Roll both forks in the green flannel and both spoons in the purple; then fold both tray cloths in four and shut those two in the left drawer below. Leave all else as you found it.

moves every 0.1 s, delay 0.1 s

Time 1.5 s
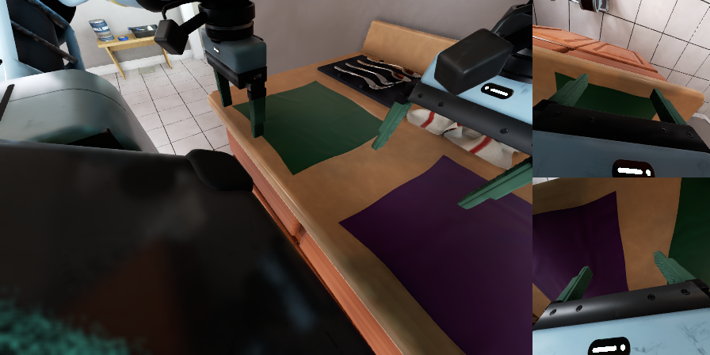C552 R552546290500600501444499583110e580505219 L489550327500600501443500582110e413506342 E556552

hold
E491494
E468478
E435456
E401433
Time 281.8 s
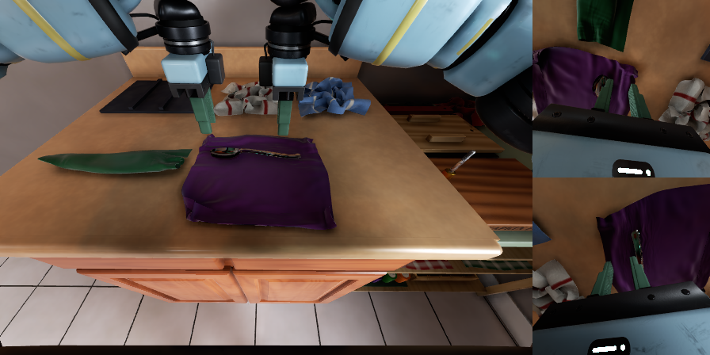C548 R510552331500600500499500400031e574517293 L471552333500600500500500600029e412515289 E500549

R511508511 L508511515500502500500
R509508509 L506510513e511502504
R508506508 L504508510
L502504506
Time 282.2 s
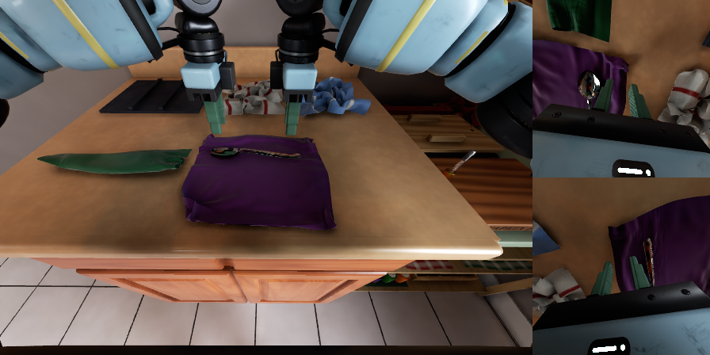C548 R514555336500600500499500400031e576519293 L474556339500600500502500600029e416516291 E500549

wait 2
R500500500
hold
R500503500 L500502500
R500505499 L500504499
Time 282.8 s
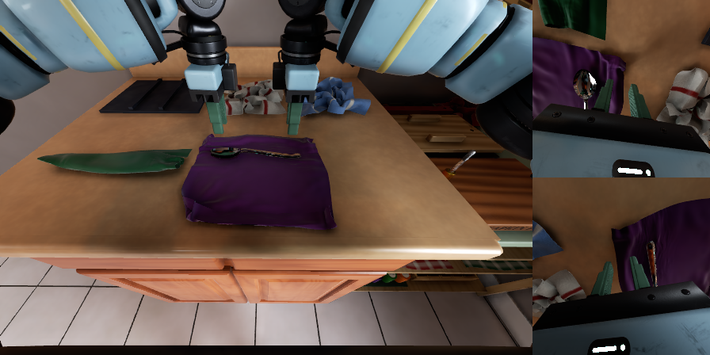C548 R514555336500600500499500400031e576519293 L474557339500600500502500600029e417517291 E500549

R500507499 L500507499
R500509499 L500508499500499500500
R500510499 L500509499
R499510499 L500509499
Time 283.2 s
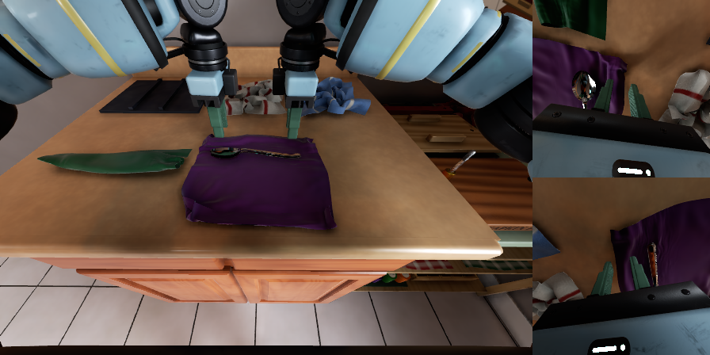C548 R514558336500600500498500400031e577521294 L474560339500600500501500600029e416518292 E500549

R499508499e501500500 L500508499
R500506499 L500506500
L500503500
hold
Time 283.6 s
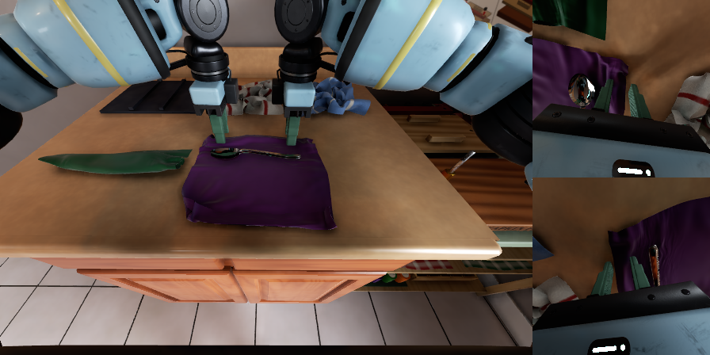C548 R514562335500600500498500400031e578522294 L474563339500600500501500600029e415520292 E500549

hold
R500500500 L500500500
R500501500 L500501500
R500503500 L500502500
R500504500 L500503500
R500504500 L500504500
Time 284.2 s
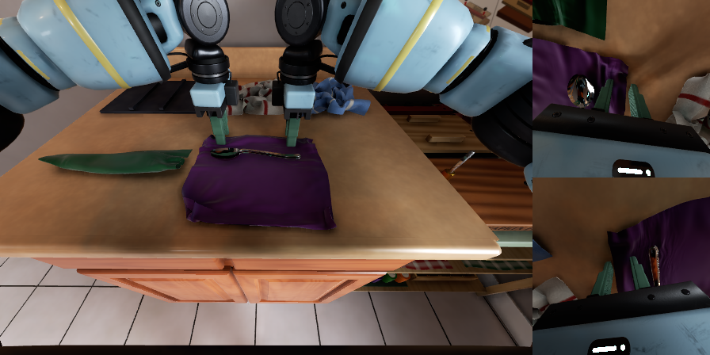C548 R514563335500600500499500400031e578523294 L474564338500600500501500600029e415520292 E500549

R500504500 L500504500
R500503500500500500497 L500503500
R500504500
hold
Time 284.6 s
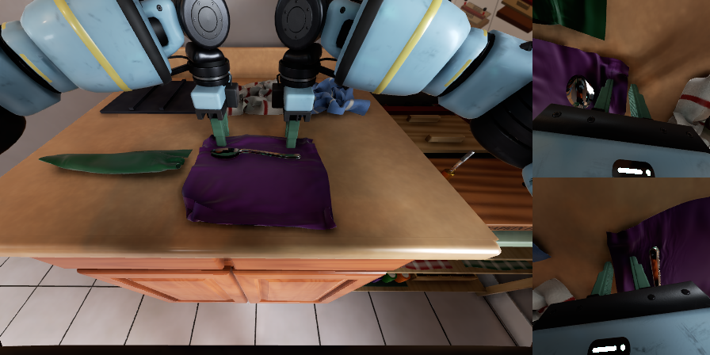C548 R514563335500600500499500400028e578523294 L474565339500600500501500600029e415521292 E500549

hold
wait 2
R500504500500500499503
R500503500499500499500 L500503500499500500500
R500503500499500500497 L500504500
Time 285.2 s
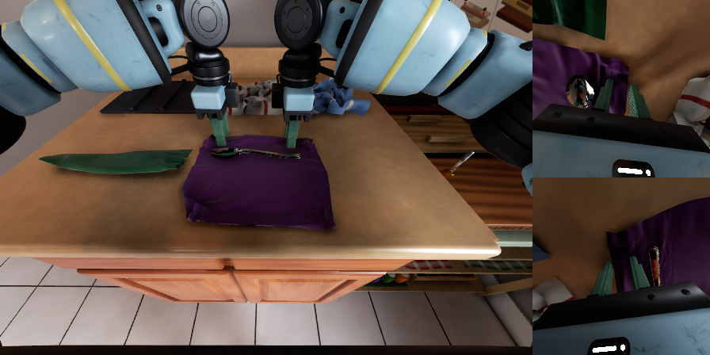C548 R514563335500600500499500400031e578523294 L474565338500600500501500600029e415521292 E500549

hold
R501504500
hold
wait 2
R500504500499500499503
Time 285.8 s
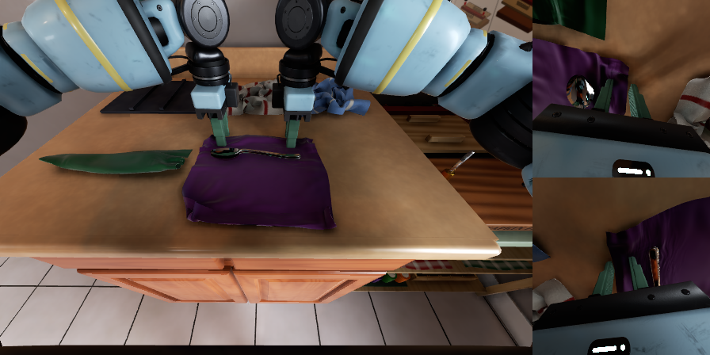C548 R514563335499600500499500400028e578523294 L474565339500600499501501600029e415521292 E500549

hold
hold
R501504501500500500497
hold
